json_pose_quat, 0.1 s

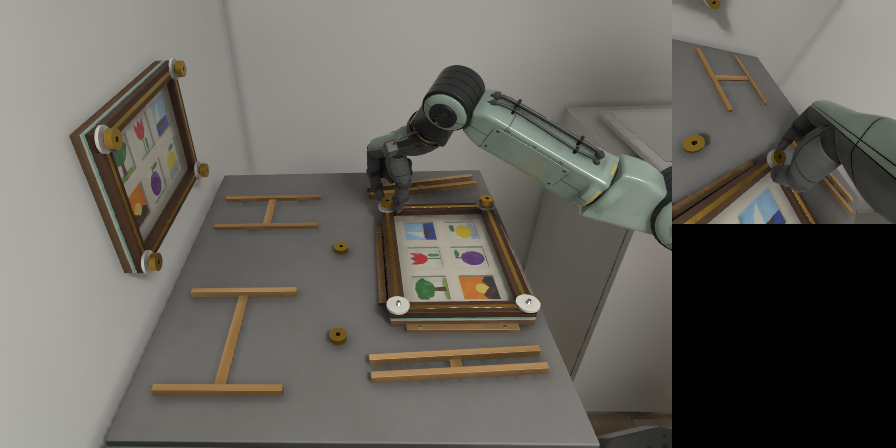R 694 214 833, 2 -1 -100, 97 -23 3, 16, tips 18 31 148, 24 78 150, 8 54 84, -14 50 75. Base. Camera 186 765 1306, 63 -52 -58, -66 -75 -4
{"arm": {"position": [0.694, 0.214, 0.833], "rotation": [0.011, 0.784, 0.620, 0.006], "gripper": 0.016, "thumb": [0.018, 0.031, 0.148], "index": [0.024, 0.078, 0.150], "middle": [0.008, 0.054, 0.084], "ring": [-0.014, 0.050, 0.075]}, "base": [0.000, 0.000, 0.000]}

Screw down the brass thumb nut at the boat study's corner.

{"arm": {"position": [0.694, 0.214, 0.832], "gripper": 0.006, "thumb": [0.002, 0.039, 0.148], "index": [0.038, 0.070, 0.150]}}
